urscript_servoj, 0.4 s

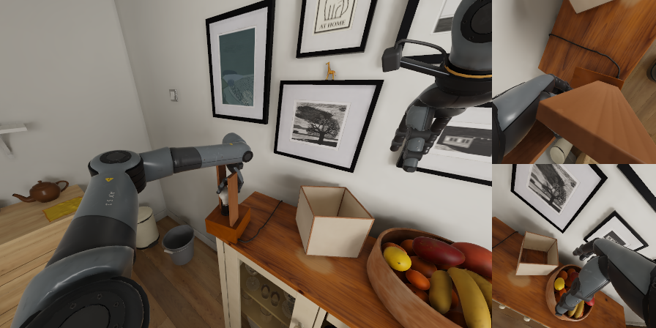R joints 111 51 -59 78 -98 99 -130, 549 -23 470, 0 0 -100, 100 0 0, 96, tips 17 -13 122, 29 106 123, 6 107 125, -18 107 121. L joints 80 86 -80 90 91 -85 0, 552 470 182, -51 36 -78, -78 18 59, 51, tips 17 -11 124, 26 -79 125, 6 -77 124, -13 -40 66. Torso joints 726. Camera 125 54 585, 74 53 -41, 59 -81 0
servoj([1.9428, 0.8971, -1.0239, 1.3604, -1.7099, 1.7273, -2.2685]) # right
rq_move(0) # right
set_thumb([0.017, -0.013, 0.122]) # right
set_index([0.029, 0.106, 0.123]) # right
set_middle([0.006, 0.107, 0.125]) # right
set_ring([-0.018, 0.107, 0.121]) # right
servoj([1.3898, 1.4949, -1.3884, 1.5689, 1.5953, -1.4771, 0.0017]) # left
rq_move(121) # left
set_thumb([0.017, -0.011, 0.124]) # left
set_index([0.026, -0.079, 0.125]) # left
set_middle([0.006, -0.077, 0.124]) # left
set_ring([-0.013, -0.040, 0.066]) # left
set_torso([0.726])

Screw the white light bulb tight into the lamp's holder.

servoj([1.9441, 0.8976, -1.0233, 1.3597, -1.7094, 1.7284, -2.2693]) # right
servoj([1.3851, 1.4111, -1.3377, 1.3581, 1.8441, -1.5839, -0.6971]) # left
rq_move(166) # left
set_thumb([0.017, -0.023, 0.122]) # left
set_index([0.025, -0.072, 0.123]) # left
set_middle([0.006, -0.071, 0.123]) # left
set_ring([-0.013, -0.040, 0.061]) # left
